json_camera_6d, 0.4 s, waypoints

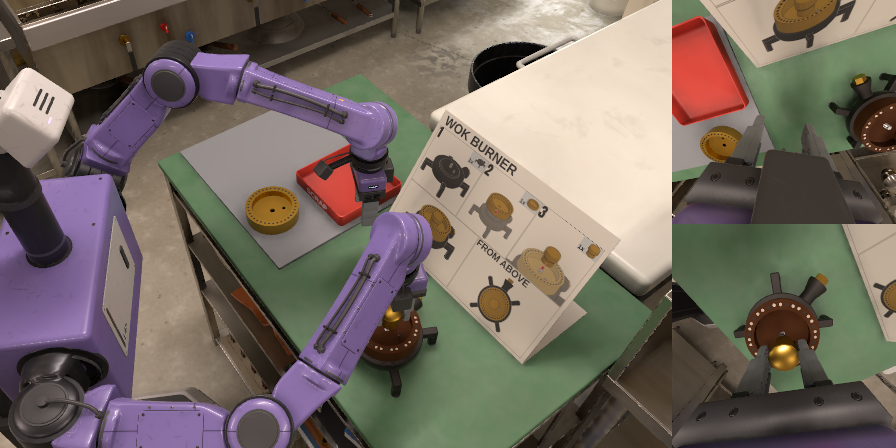R 97 157 1080, 0 65 76, 98 -17 14, 39. L 58 -32 1207, 0 65 76, 17 75 -64, 54. Base. Camera 1056, 0 -65 -76
{"right": {"position": [0.097, 0.157, 1.080], "rotation": [-0.217, -0.745, 0.630, 0.976, -0.166, 0.140], "gripper": 0.039}, "left": {"position": [0.058, -0.032, 1.207], "rotation": [0.985, -0.126, 0.114, 0.170, 0.748, -0.642], "gripper": 0.054}, "base": [0.000, 0.000, 0.000]}

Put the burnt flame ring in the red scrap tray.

{"right": {"position": [0.149, 0.259, 0.974], "rotation": [0.051, -0.759, 0.649, 0.999, 0.038, -0.034], "gripper": 0.000}, "left": {"position": [0.075, 0.110, 1.126], "rotation": [0.943, -0.250, 0.218, 0.332, 0.714, -0.616], "gripper": 0.040}, "base": [0.000, 0.000, 0.000]}
